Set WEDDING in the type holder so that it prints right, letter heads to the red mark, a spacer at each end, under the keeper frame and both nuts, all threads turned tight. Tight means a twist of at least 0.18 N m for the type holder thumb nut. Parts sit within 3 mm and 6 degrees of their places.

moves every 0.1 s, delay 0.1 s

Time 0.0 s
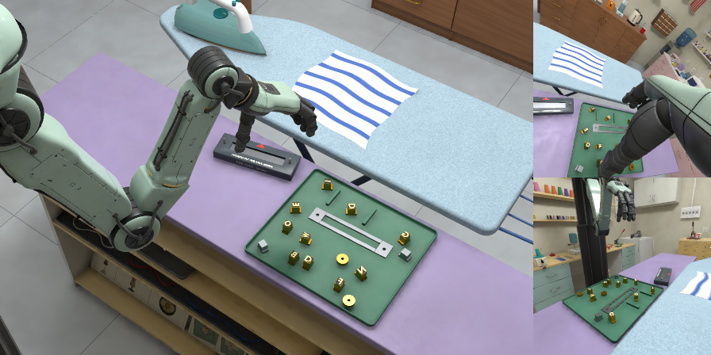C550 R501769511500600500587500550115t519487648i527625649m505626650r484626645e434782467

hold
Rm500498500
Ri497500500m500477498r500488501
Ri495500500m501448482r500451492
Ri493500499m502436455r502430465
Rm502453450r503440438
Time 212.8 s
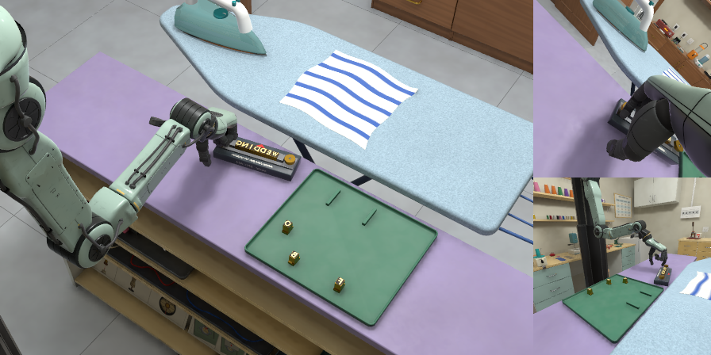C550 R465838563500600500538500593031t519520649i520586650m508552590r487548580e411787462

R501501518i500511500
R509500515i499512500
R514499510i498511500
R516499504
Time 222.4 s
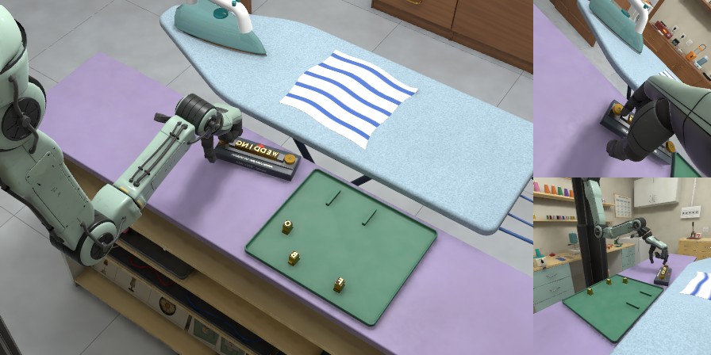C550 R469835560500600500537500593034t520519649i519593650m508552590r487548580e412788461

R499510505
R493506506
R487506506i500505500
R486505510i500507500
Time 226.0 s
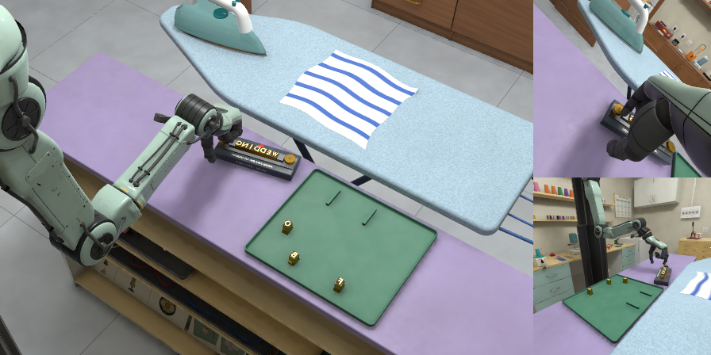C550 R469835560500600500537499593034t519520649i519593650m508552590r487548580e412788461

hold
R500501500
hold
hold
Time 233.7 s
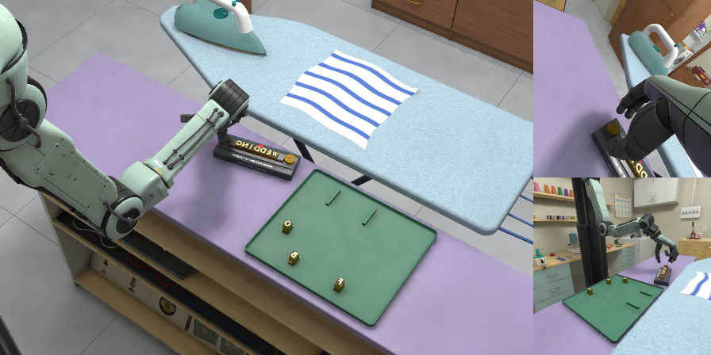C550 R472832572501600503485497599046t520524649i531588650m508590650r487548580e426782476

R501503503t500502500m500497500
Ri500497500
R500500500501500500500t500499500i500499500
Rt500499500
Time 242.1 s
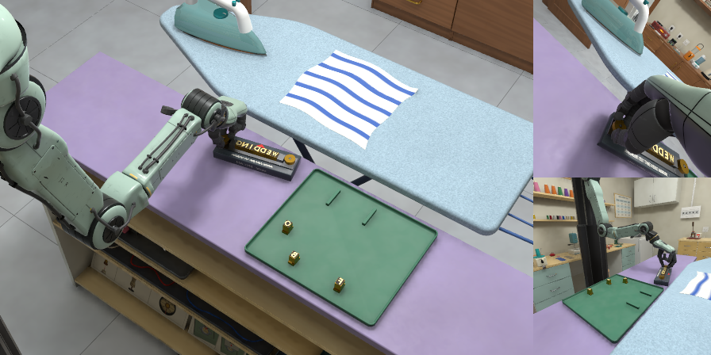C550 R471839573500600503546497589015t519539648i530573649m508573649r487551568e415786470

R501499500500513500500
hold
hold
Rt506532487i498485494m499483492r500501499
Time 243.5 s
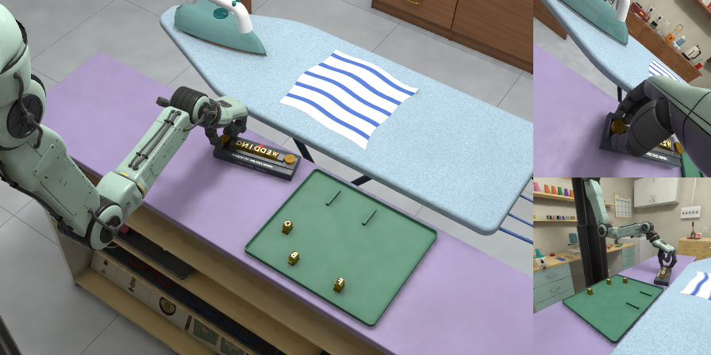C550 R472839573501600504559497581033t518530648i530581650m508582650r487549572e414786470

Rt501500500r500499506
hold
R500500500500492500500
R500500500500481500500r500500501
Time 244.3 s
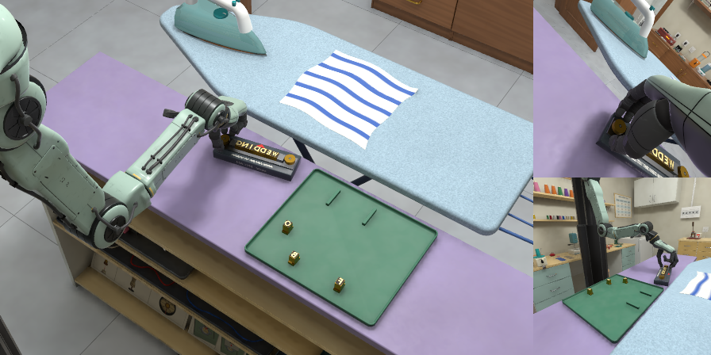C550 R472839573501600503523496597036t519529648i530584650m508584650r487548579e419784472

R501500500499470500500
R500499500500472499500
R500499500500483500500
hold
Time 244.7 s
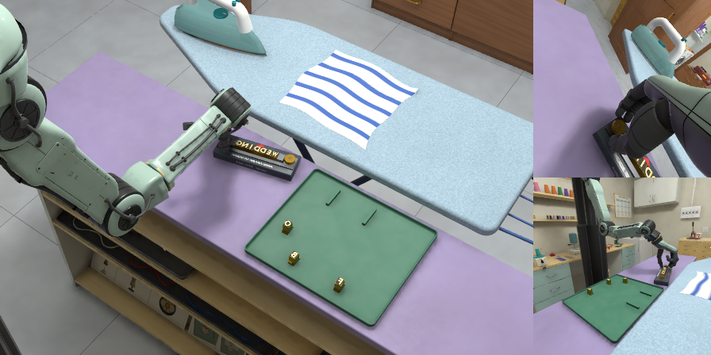C550 R472839573501600504481496598036t519529648i530584650m508584650r487548580e427781477

hold
Rt500501500i501499500m500498500
Rt500505500i501495500m500494500
Rt500508500i500492500m500491500
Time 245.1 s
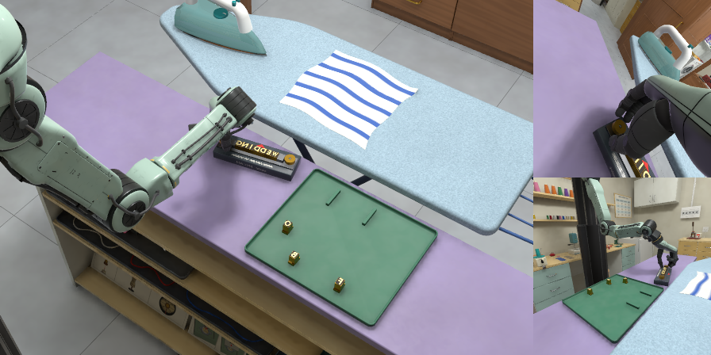C550 R472838573501600503479497598035t519529648i531583650m508582650r487548580e427781477

Rt500510500i500490500m500490500
Rt500510500i500490500m500495500
Rt500499500i500495500m500499500
Rt501507498i499497499m500495498r500500499
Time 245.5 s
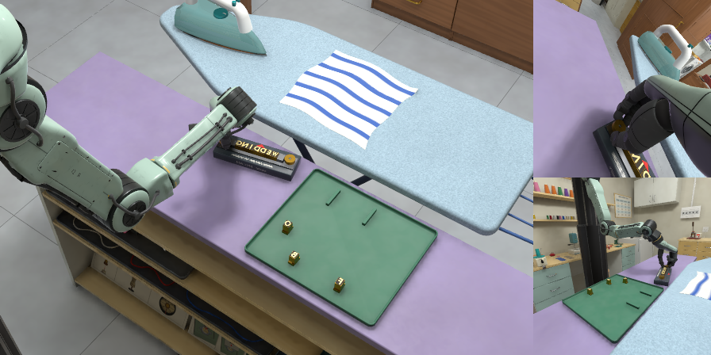C550 R472838573501600503480497598018t519536649i532573651m508574650r487548580e427781477

Rt503522492i498491496m499488494r500500497
Rt504533487i497486494m499483492r500500496
hold
R500499500500502500500t505534486i497483494m499482492r500500497
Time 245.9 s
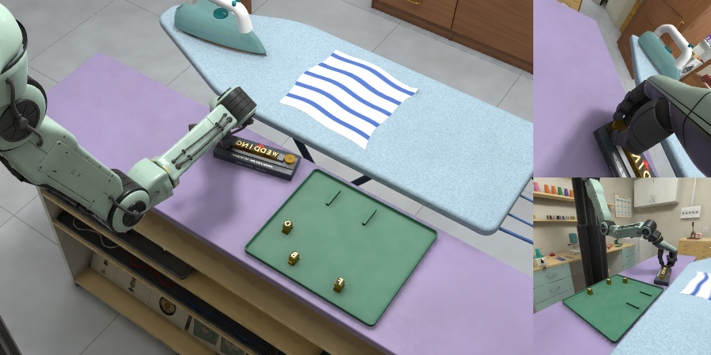C550 R472839573501600503480497598015t519538648i531573649m508573649r487548576e427781477

R500499500500508500500t505537484i497482493m499481491r500500497
R500499500500515500500r500500497
R500500500501518500500r500501497
R500500500501518500500r500501497
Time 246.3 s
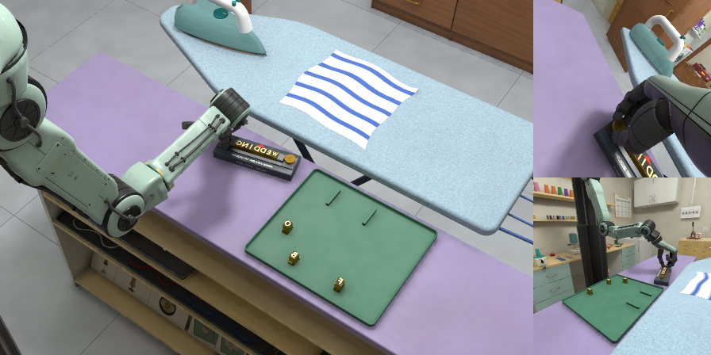C550 R472839573501600503498497600015t518538648i532572649m509573650r487548572e423783474

R500499500500518501500
R501500500500519501500t508535485i496484494r500501497
R501500500500519500500
R500499500500516500500
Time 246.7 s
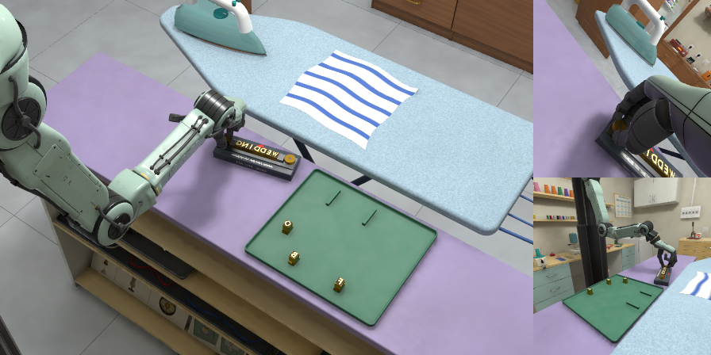C550 R472839573500600503526497596015t517538648i532571649m509573650r487550569e418785471

R501499500500510500500t508534486i496485494m498481491r500502499
hold
hold
R501500500500501500500t509533487m497482492
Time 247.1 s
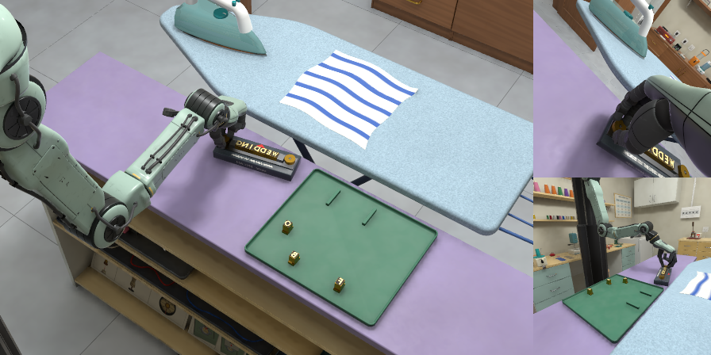C550 R472839573501600503534497594015t517538648i531572649m509573650r487552568e417785470

R501500500500508500500
R501499500500515500500t510533487m498482492
R501499500500518500500
R502500500501518500500t510533486
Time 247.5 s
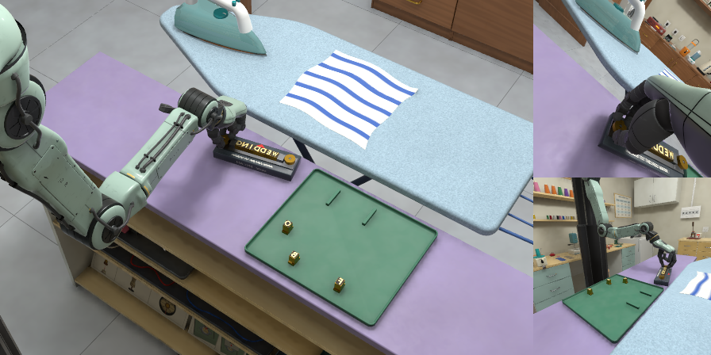C550 R471839573501600503551497586015t517538648i531571649m507573650r487552568e415786470

R502500499501511500500
R502499499500504500500
hold
R502500499t513534486
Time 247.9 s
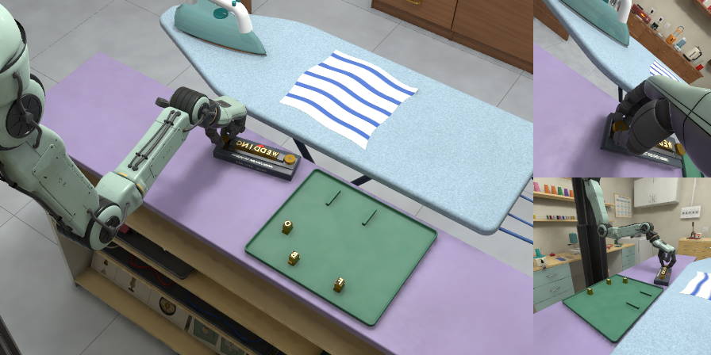C550 R471839574501600504558496581015t515538648i531571649m507573650r487552568e414786469

Rt510526491i497489496m500486494
Rt504509498i499496499m500495498
Rt500499500i500501500m499500500
Rm499501500
hold
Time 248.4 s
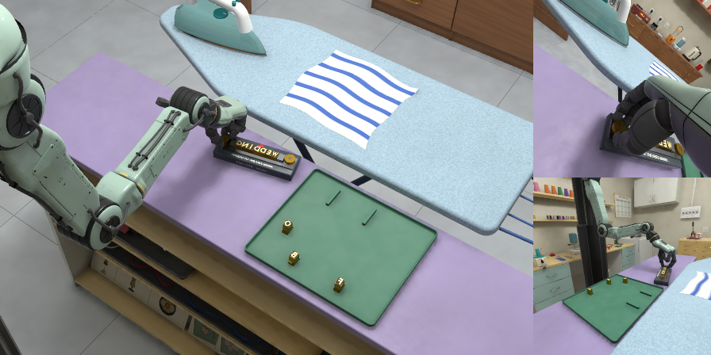C550 R472838574501600504559496581020t515535648i531573650m507575650r487552568e414786469

Rt500501500i500501500m500501500
Rt500498500i500502500m500502500
Rt502494500i500507500m500507500r500499503
Rt503492500i499510500m501509499r500499506
Rt504495500i499507500m501507499r500499506
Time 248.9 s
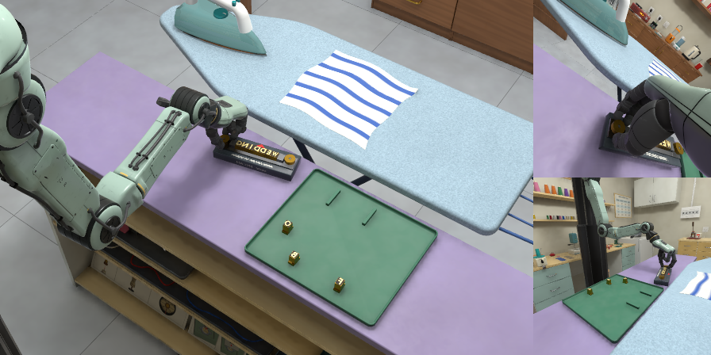C550 R472839573501600504559496581028t516532648i531578650m507580650r487551569e414786469

Rt503499500m501502499r500499506
Rm500499500r500498505
R500500500500498500500r500498505
R500500500500489500500
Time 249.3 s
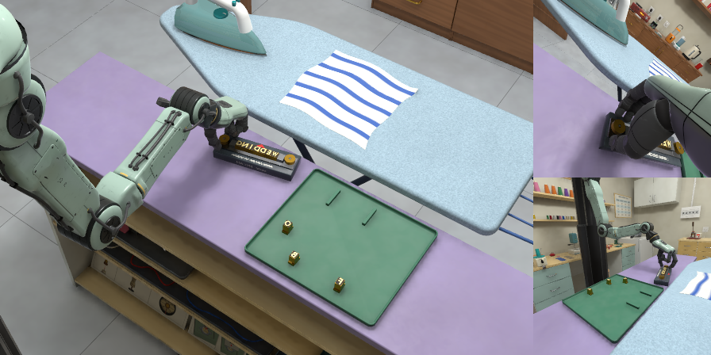C550 R472839573501600504558496581035t519529648i531583650m508584649r487549577e414786469

R500500500499479500500
R500500500500474499500
R501499500500472499500
R501499500500472499500
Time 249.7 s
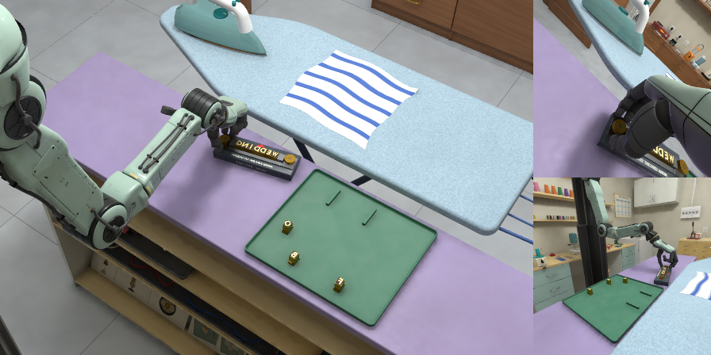C550 R472839573501600503530497595035t519529648i531583650m508583650r487548579e418785471

R500500500500471500500
R500500500500470500500
R501499500500475500500
R501499500500487500500
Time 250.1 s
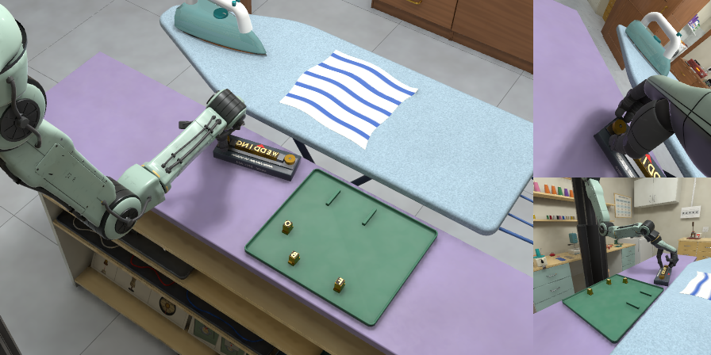C550 R472839573501600504486496599035t519529648i531583650m508583650r487548579e426782476

hold
hold
Rt500502500i500498500m500497500
Rt500505500i500494500m500494500
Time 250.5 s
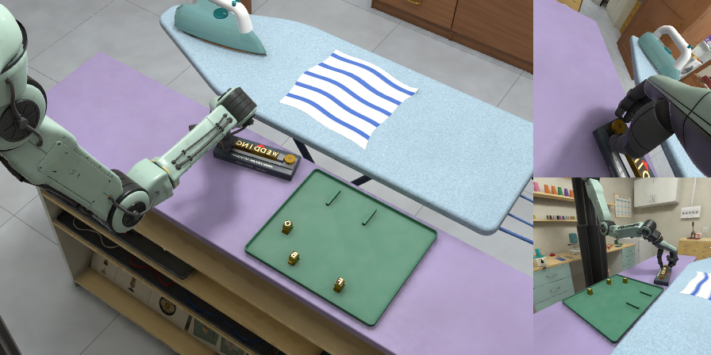C550 R472838573501600504479496598035t519529648i531583650m508583650r487548579e427781477

Rt500508500i500491500m500491500
Rt500510500i500489500m500490500
Rt500510500i500495500m500495500
Rt500499500i500499500m500499500
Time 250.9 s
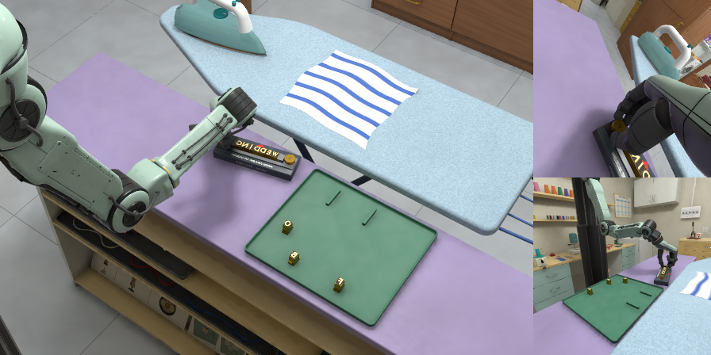C550 R472838573501600504479496598019t519536649i531575650m508574650r487548579e427781477

Rt501511496i499493497m500494497r500500499
Rt503526490i498486495m499487494r500500497
Rt505538483i497480492m499482490r500500496
Rt505535485i497482493m499484492
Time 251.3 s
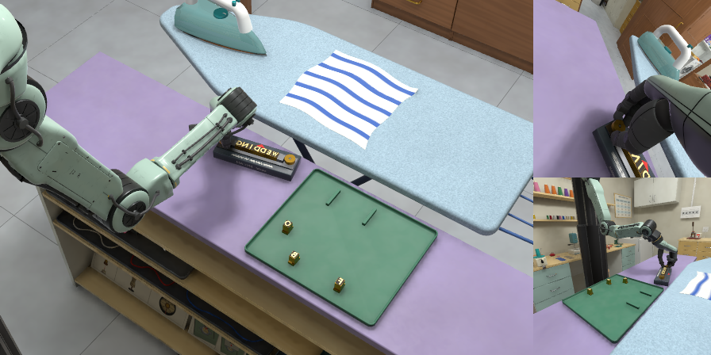C550 R472839573501600504479497598017t519538648i531574650m508572649r487548577e427781477

R499500500500504500500t504528490i497484495m499487494r500500497
R499500500500511500500t504525491i497485495m499488495r500500497
R499500500500516501500t505529489i497484494m499486494r500500497
R500500500500518501500t507533486i497482493m500484492r500501497
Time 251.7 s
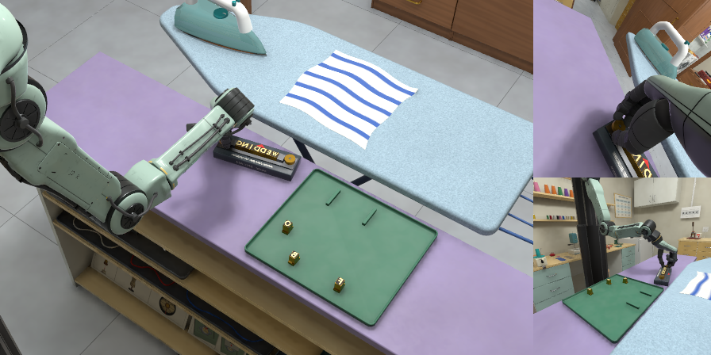C550 R472839573501600504490497599016t517538648i531573650m507573649r487548573e424783475

R500500500500518500500t509537484i497481493m499481491r500501497
R500500500500518500500t510537484r500501497
R500500500500519500500t512537484m499481491r500501497
R499499501500519500500t512535485m501485493
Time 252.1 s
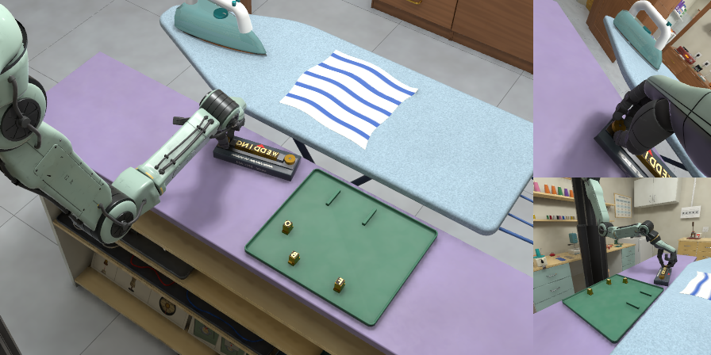C550 R472839573500600503518497598013t514540647i533572650m506570649r487550570e419785471

R500499501501515500500
Rt513534486r499502499
R500499501500502500500t513533487i495484494m499485493
Rt513532488m499486493
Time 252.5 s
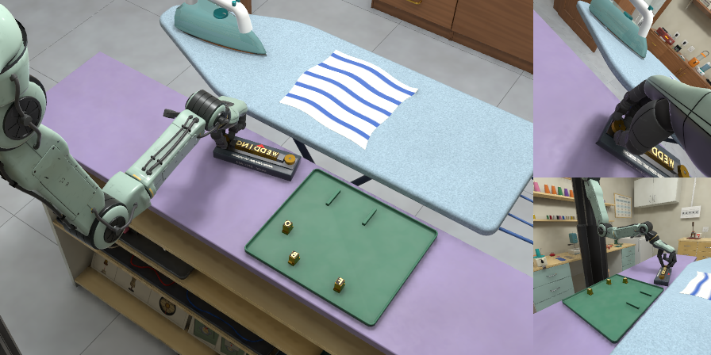C550 R472839573501600504534496594013t515539647i533571650m508571649r486551568e417785470

Rt512531488
R500500500500504500500t511530488i496485494
R500500500500511500500m501487494
R501500500500517500500
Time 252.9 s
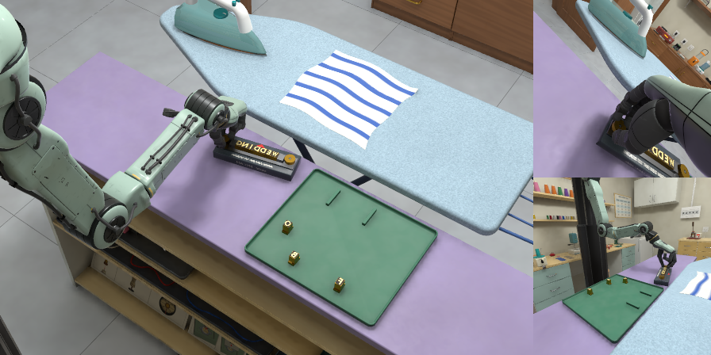C550 R472839573500600504538496592014t518539648i532571650m507572649r486552567e416785470

R501500500500519501500t510531488i496484494m500485493
R501500500500516500500
hold
Rt514531488m499483492
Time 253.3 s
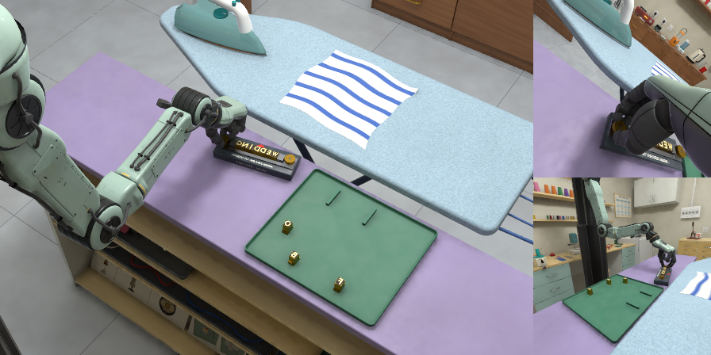C550 R471839574501600504558496581014t515539648i532570649m508573650r486552567e414786469

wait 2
Rt509518495i497492497m500490496
Rt501502500i500499500m500499500
Rt500499500i500501500m500501500
hold
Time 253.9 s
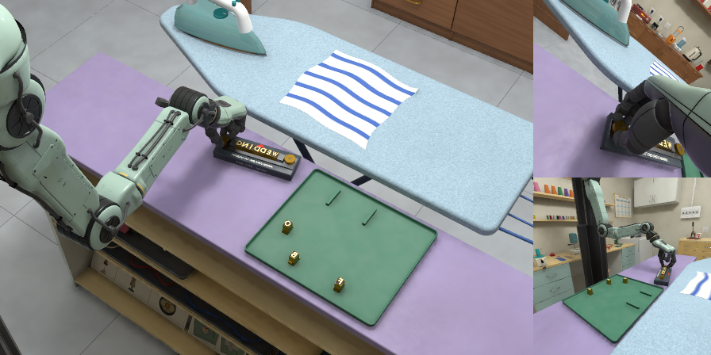C550 R471838574501600504558496581016t514537648i532571650m508574650r486552567e414786470

R501500499500501501500t501500500i499500500m500501500
Ri499500500m500501500
Rt501497499i500503499m500504499
R500501499t503493499i500510499m500509499r500498505
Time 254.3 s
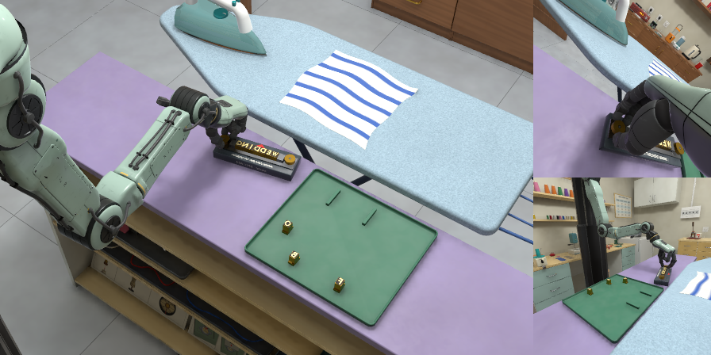C550 R472838573500600504559497581021t515535648i532574650m508576650r486552567e414786470

Rt504492500i499512499m500509500r501497508
Rt503496501i499508500m500505500r501497508
Ri499502501m500500501r500499506
Rr500499505
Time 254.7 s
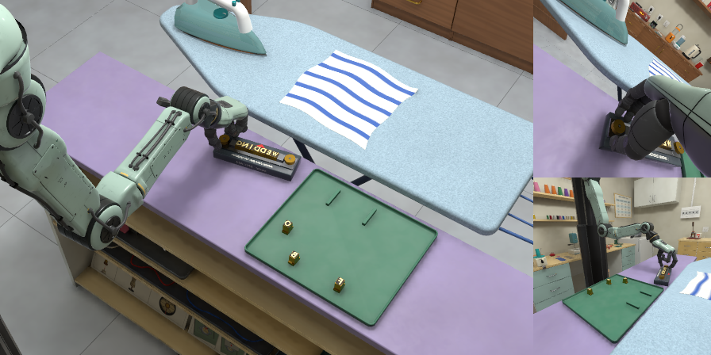C550 R472839573500600504559497581037t518528648i531585649m508584649r487549575e414786470

R500500500500495500500t501501500m500499500
R500500500500484499500i500499500r500500502
R500500500500476499500
R500500500500473499500
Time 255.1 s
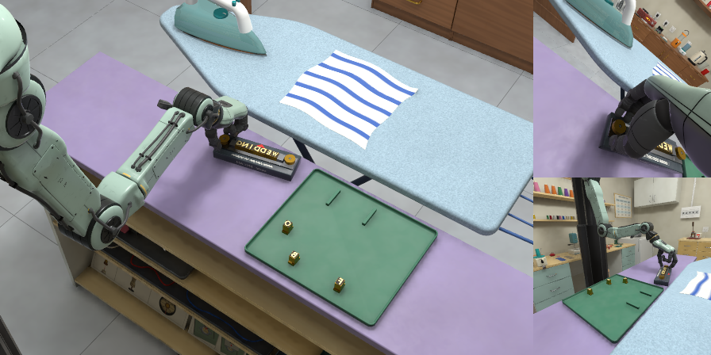C550 R472839573501600504545496589035t519529648i531584650m508583650r487548580e416785470

R501499500500472499500
R501499500500472500500
R500500500499471500500
R500500500499470499500
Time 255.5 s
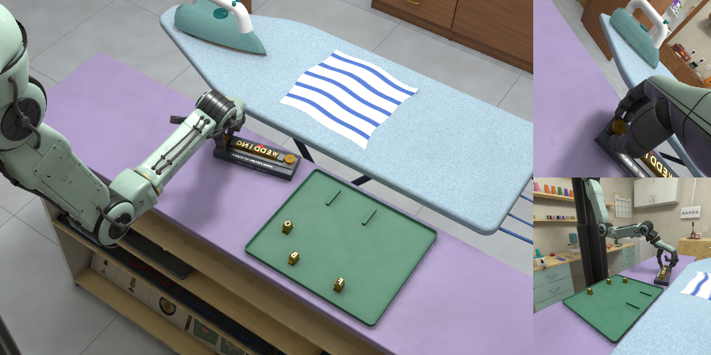C550 R472839573501600504504496600035t519529648i531583650m508583650r486548580e423783474

R501499500500479500500
hold
hold
R499500500500500500500i500498500m500499500
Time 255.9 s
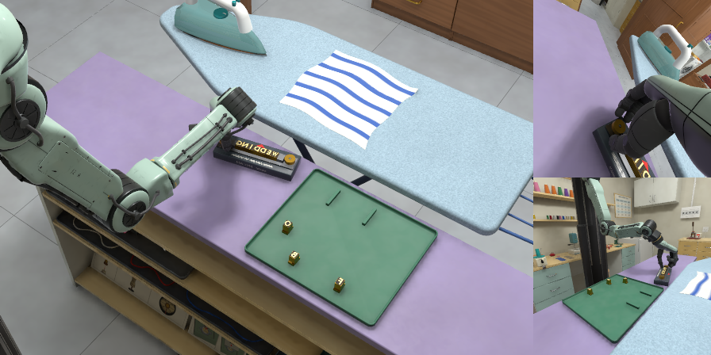C550 R472839573501600503480497598035t519529648i531583650m508583650r486548580e427781477

R500500500t500504500i500495500m500496500
Rt500507500i500492500m500493500
Rt500510500i500490500m500490500
Rt500510500i500494500m500489500
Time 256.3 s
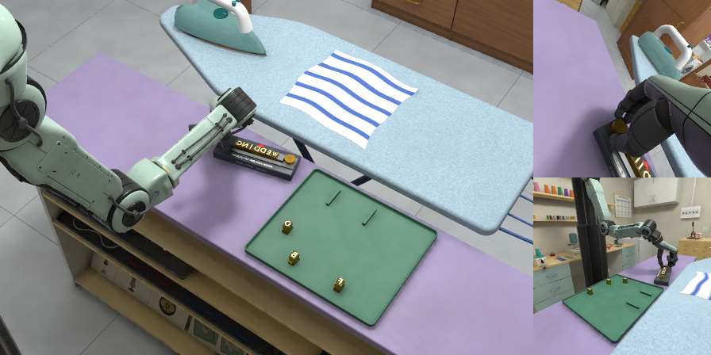C550 R472839573501600504479497598025t519534648i531577650m508578650r486548580e427781477

Rt500506500i500499500m500495500
Rt501503499i499495499m500499499
Rt502518493i498488496m499492495r500500497
Rt504530488i497482494m499486493r500500496
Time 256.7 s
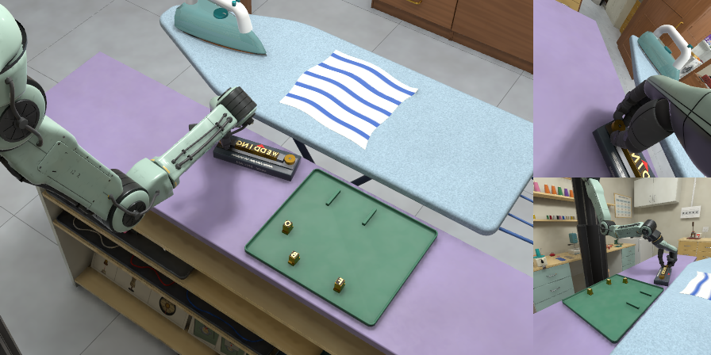C550 R472839573501600503479497598018t519537649i531574651m508573650r486549579e427781477

Rt504532487i497482493m499485493
Rt504533487i496481493m499484493r500500497
R500499500500506500500t505536485i496479492m499483492r500500497
R500499500500514500500t506537484m500482492r500500497
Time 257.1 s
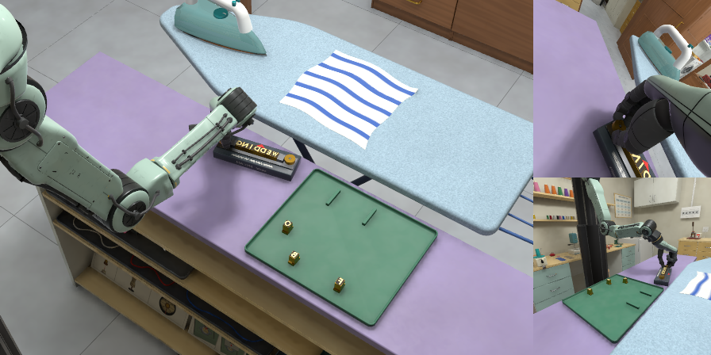C550 R472839573501600503483497598016t518538648i531573650m507572649r486549574e426782477

R500500500500518500500m500483492r500501497
R500500500500519501500r500501497
R500500500501518501500t509536485i496481493r500501497
R501500500501518500500t511535486i496483493r500501497
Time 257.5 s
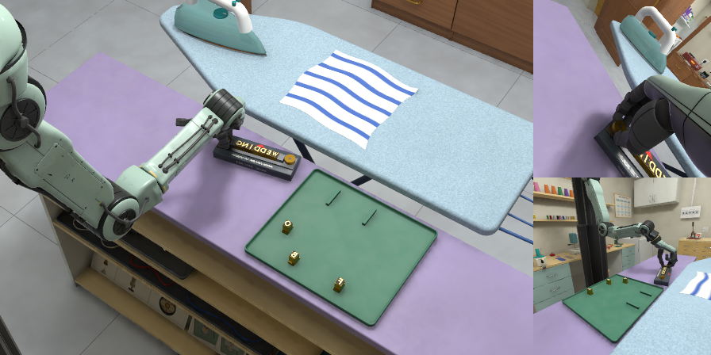C550 R471839573500600504510496599015t513538648i531571650m508573650r486550571e421784473

R501499500500519500500t513534487i497484494m499482492
R500499500500518500500t513531488i497484494m499484493r500501498
R500499500500512500500t513530489i497484494m500487494r500502498
Rt513530489
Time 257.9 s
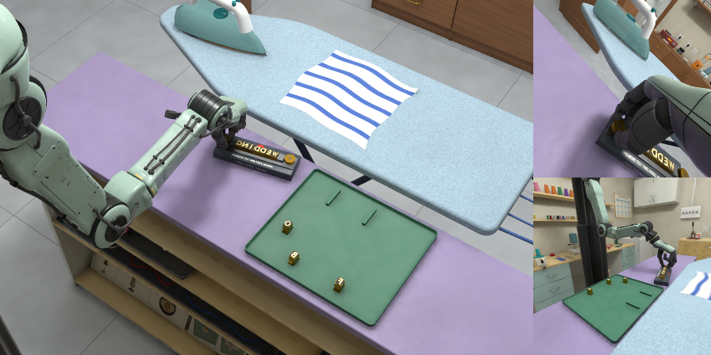C550 R472839573500600504534496594014t514539648i532571650m507571649r486551568e417785470

Rt514529489
Rm499488494
R500500500500501500500t514528489i495485494
R500500500500507500500
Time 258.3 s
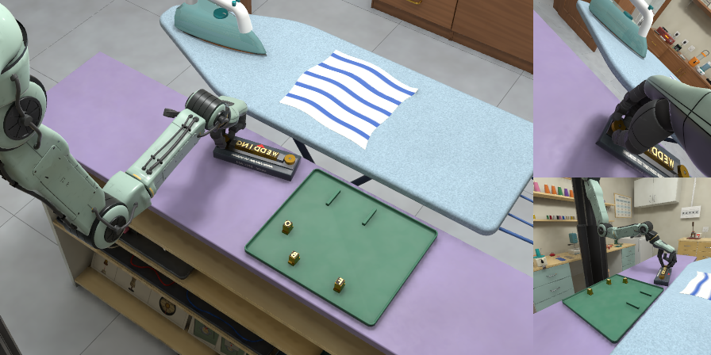C550 R472839573500600504534496594014t520538648i532571650m507571649r486552567e417785470

R500500500500514500500t508530489i496484494m500487494
R501500500500518500500t507531487i496483493m500485493
R501500500500518501500t508532487
R502500500500513500500
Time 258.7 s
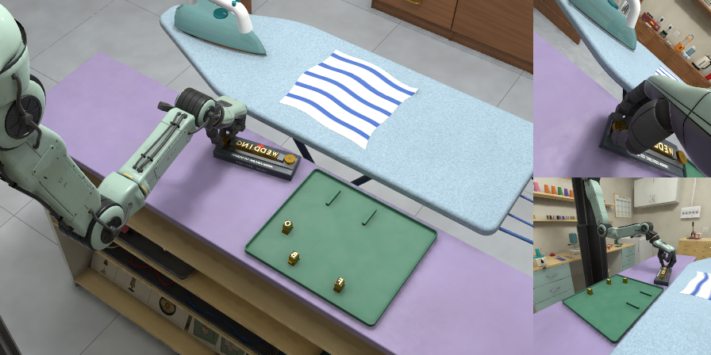C550 R471839573500600504555497584014t517539648i532570650m507573650r486552567e415786470

hold
Rt512533487m500482492
hold
Rt511528490i497487495m499485493
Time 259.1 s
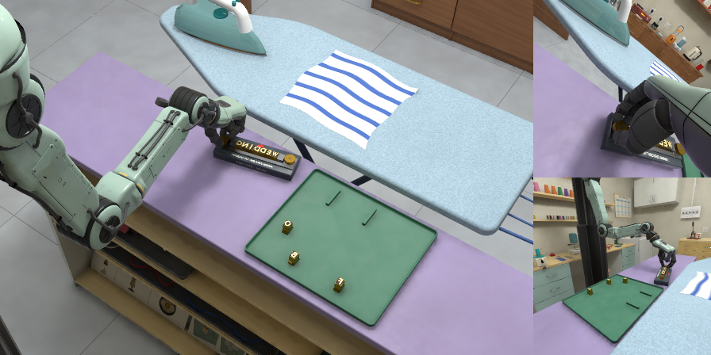C550 R471839574501600504558496581015t517538648i531570649m509574650r486552567e414786469

Rt504512497i498494499m499493498
R502500499t499500500i499500500m499500500
R502500499i500501500m500501500
Rt501500499
Rt501500499i500500499m500501499
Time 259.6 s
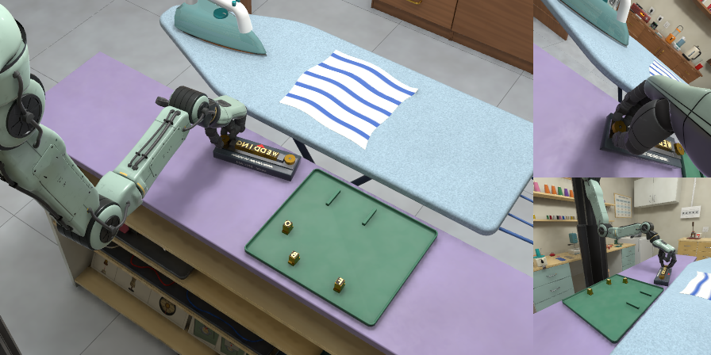C550 R472838574501600504559496581020t516535648i532572650m508575650r486552567e414786470

Rt501499499i499501499m500502500
Rt501496500i499507499m500507500r500499502
Rt502492500i500512499m500511500r500498506
Rt502492501i499513500m500509500r500499507
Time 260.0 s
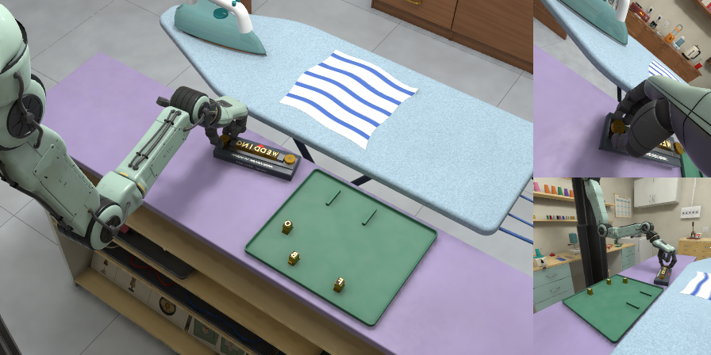C550 R472838573501600504559496581030t517531648i531579649m508582650r486551569e414786470

Rt502495501i499507501m500504500r500499506
Rt501499501i499501501r500499506
R500499500r500498505
R500491500r500498504
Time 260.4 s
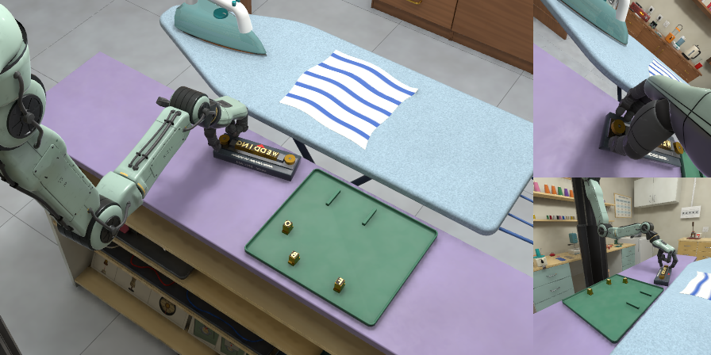C550 R472838573501600503559497581040t519527649i530586650m508586650r486549578e414786470

R502481499r500499502
R511476495500496500500
R523475491500492500500
R533479487499489500500
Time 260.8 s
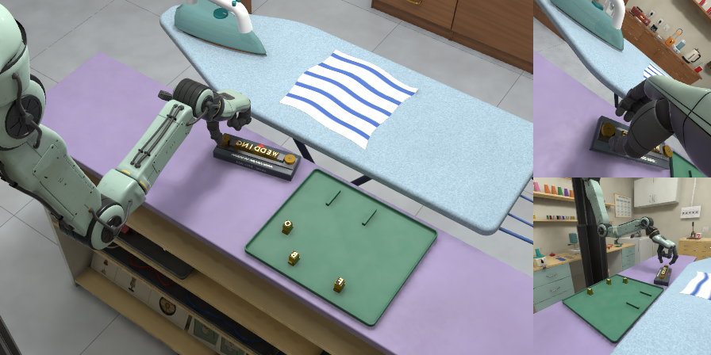C550 R477829571501600504554496584040t519527649i530585650m508586650r486548579e417785470

R540482485499487500500
R543488484500486500500
R544493483500485499500
R544499482499485499500
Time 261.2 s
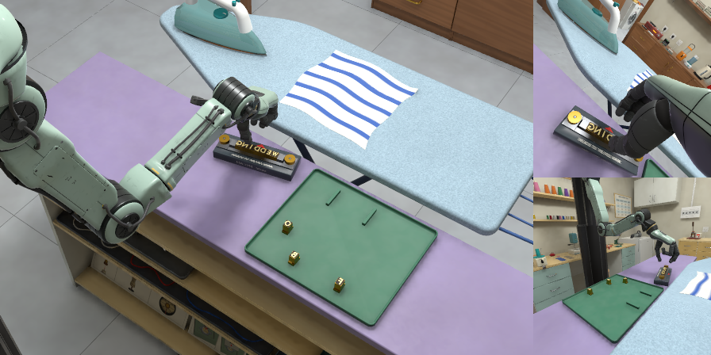C550 R495823564501600504535496594040t519527649i530585650m508586650r486548579e428782473

R543505483499485499500
R537510486500488499500
R528514489500491499500
R516517493500495499500
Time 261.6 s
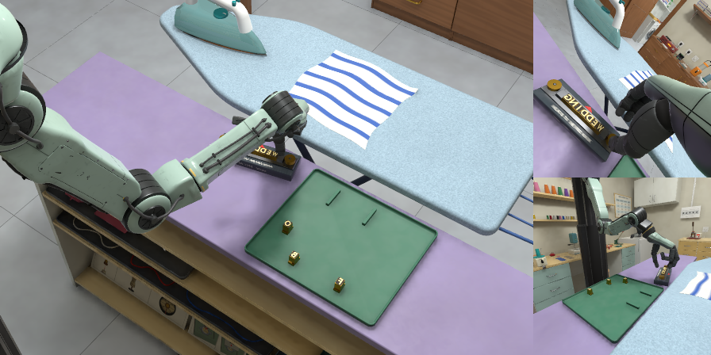C550 R511827557501600503516497599040t519527649i530585650m508586650r486548579e440777475

R505518497500498500500
R500513500
hold
hold
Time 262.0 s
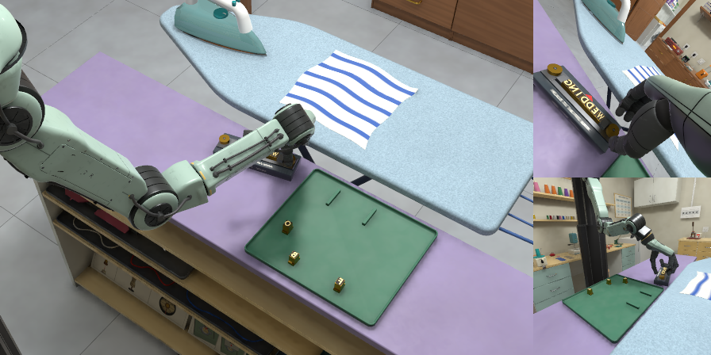C550 R513833557501600503514497599040t519527649i530585650m508586650r486548579e442777475

hold
R499505499
R499510499499500499500
R499510499
R500508500
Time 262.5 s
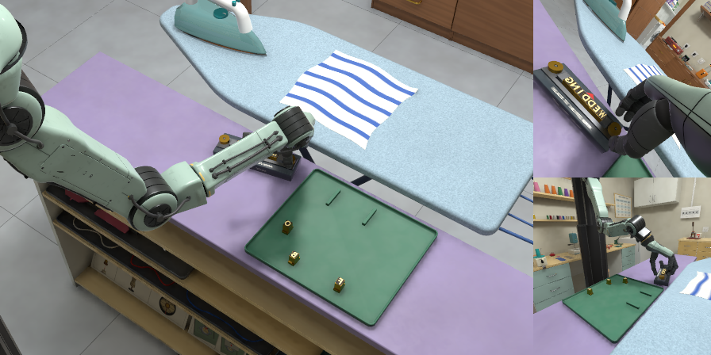C550 R512836556502600502514497599040t519527649i530585650m508586650r486548579e441777475

R500507500
R500506500
hold
hold
